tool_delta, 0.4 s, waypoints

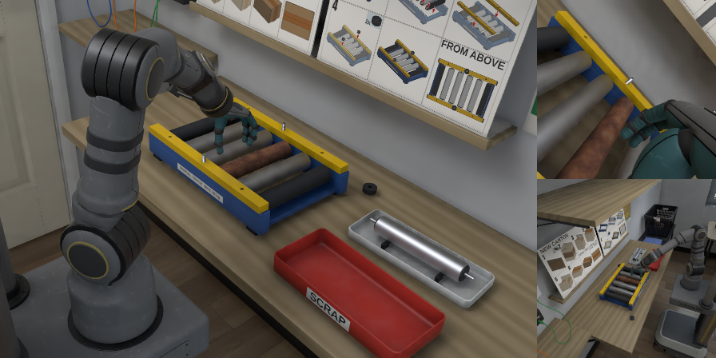R -36 648 1076, 1 100 0, 76 0 65, 55, tips 13 5 104, 18 73 105, 3 73 105. Base. Camera 766, 3 56 83, 100 -5 0

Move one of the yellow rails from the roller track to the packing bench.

R537450501501500500499t500500500i500500500m500500500 B500500500
